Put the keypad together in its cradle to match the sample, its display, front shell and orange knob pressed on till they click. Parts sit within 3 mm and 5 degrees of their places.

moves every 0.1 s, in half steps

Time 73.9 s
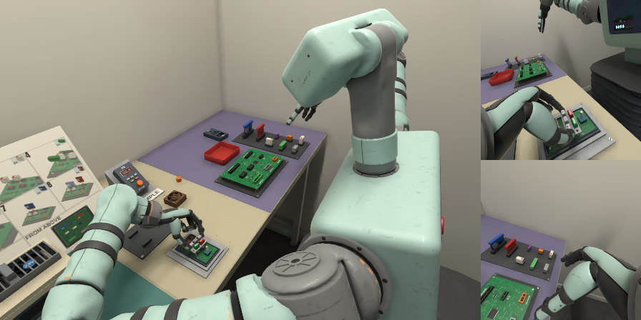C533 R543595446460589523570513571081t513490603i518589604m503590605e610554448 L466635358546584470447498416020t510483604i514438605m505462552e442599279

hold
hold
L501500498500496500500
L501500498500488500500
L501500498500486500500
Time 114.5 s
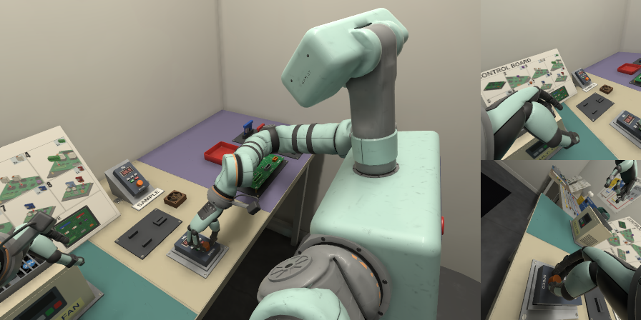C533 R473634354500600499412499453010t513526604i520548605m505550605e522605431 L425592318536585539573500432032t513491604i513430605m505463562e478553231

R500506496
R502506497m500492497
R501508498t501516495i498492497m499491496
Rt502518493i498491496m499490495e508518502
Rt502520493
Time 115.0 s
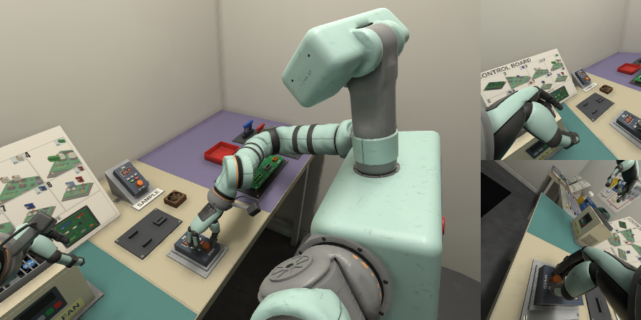C533 R473635353499600499412499453010t513526604i520547605m505549605e522606431 L425592318536585539573500432032t513491604i513430605m505463562e478553231

hold
Rt501519493
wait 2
R501502498t500510497i499496499m500495498
R501500498t500499500i500499500m500499500
Rt500499500i500501500m500501500
R501498498t500499500i500501500m500501500
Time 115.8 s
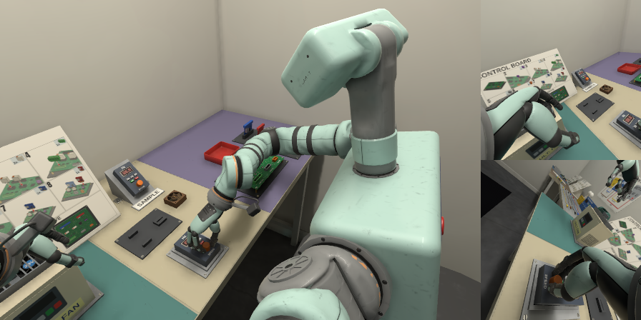C533 R473635354500600499412499453013t513524604i520548605m505551605e522607431 L425592318536585539573500432032t513491604i513430605m505463562e478553231

Rt500499500i500502500m500502500
R502496497t500498500i500502500m500503500
Rt500492500i500512500m500510500
Ri500512500
Rt500496500
hold
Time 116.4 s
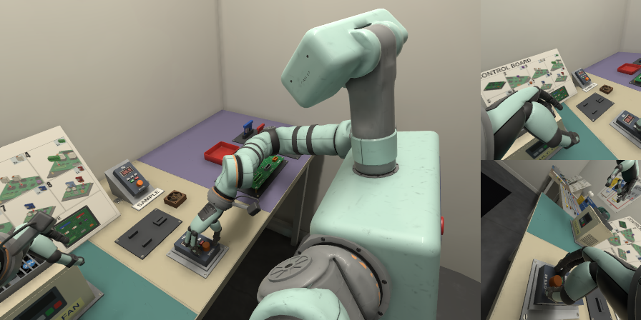C533 R473635354499600499412499453031t513517604i520560605m505561605e522606431 L425592318536585539573500432032t513491604i513430605m505463562e478553231

Rt500499500i500502500m500502500
R500492496t500494500i500507500m500507500
R499484497t500488500i500512500m500512500
R500472500t500484500i500516500m500516500
R500460504503500502500t500487500i500513500m500513500
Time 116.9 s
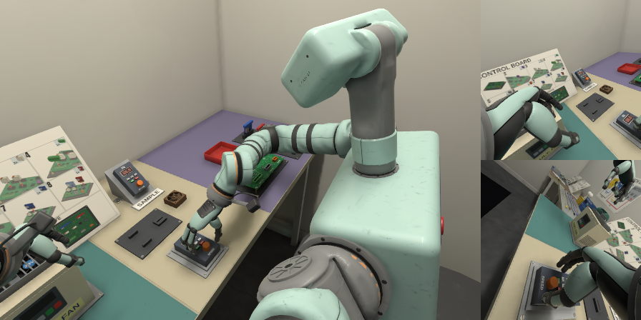C533 R473631354499600499412499453054t513506605i520573606m505573605e521604431 L425592318536585539573500432032t513491604i513430605m505463562e478553231

R497452521511500504500
R493450538516500508500
R490448552522500511500
R486446562527500514500
R488448563528500515500
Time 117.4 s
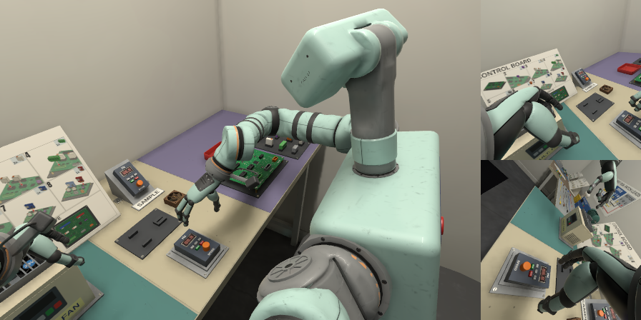C533 R470618367491598515412499453070t513498604i520581605m505580605e522589436 L425592318536585539573500432032t513491604i513430605m505463562e478553231

R488452558527500514500
R491466542518500509500
R496478523510502506500
R497488510507502504500
hold
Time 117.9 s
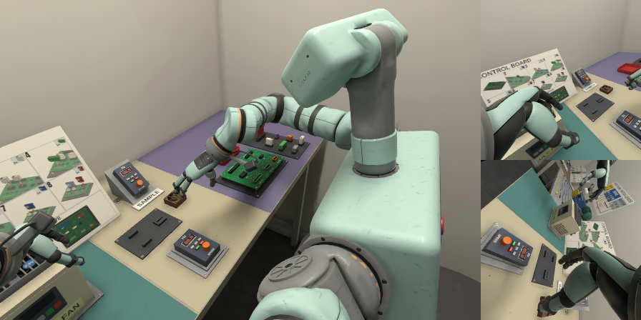C533 R467610378483594530412499453070t513498604i520581605m505580605e525582440 L425592318536585539573500432032t513491604i513430605m505463562e478553231

hold
hold
hold
hold
hold
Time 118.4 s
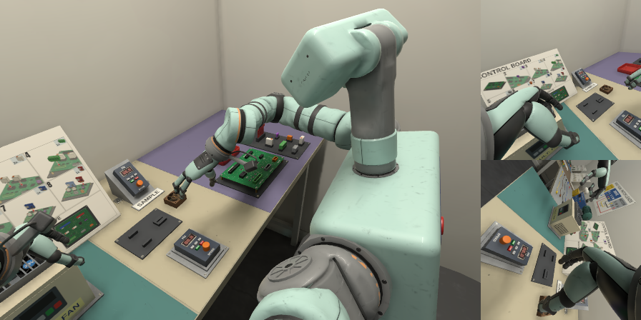C533 R467610378483594530411499454070t513498604i520581605m505580605e525582440 L425592318536585539573500432032t513491604i513430605m505463562e478553231

hold
hold
hold
hold
hold
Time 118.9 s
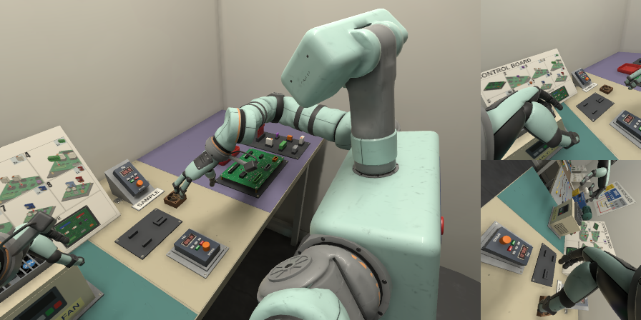C533 R467610378483594530411499454070t513498604i520581605m505580605e525582440 L425592318536585539573500432032t513491604i513430605m505463562e478553231

done
